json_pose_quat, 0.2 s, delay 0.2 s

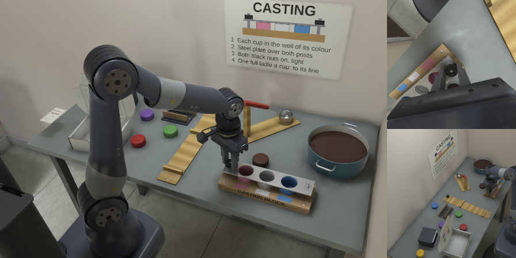R 370 -239 70, 0 0 -100, 43 90 0, 28. Base. Camera -336 -528 824, 68 39 -62, 42 -90 -10
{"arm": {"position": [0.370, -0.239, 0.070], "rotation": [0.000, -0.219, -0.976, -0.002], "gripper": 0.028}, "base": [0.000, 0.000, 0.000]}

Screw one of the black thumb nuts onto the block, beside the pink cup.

{"arm": {"position": [0.369, -0.240, 0.069], "gripper": 0.043}, "base": [0.000, 0.000, 0.001]}
